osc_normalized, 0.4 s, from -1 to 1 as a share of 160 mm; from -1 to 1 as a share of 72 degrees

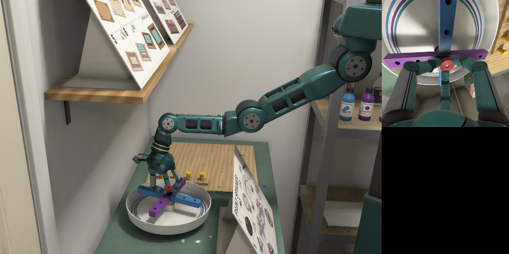R 507 359 122, -7 -25 -97, -17 -95 26, 23, tips 0 -18 151, 21 12 153, -15 9 151. Base. Camera -343 1258 869, 59 -71 -39, -76 -65 1

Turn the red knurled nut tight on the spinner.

[0.003, 0.003, 0.001, 0.003, -0.001, -0.280, 0.89, 0.000, 0.000, 0.000, -0.004, -0.001, -0.007, -0.016, 0.018, 0.020, 0.000, 0.000, 0.000]
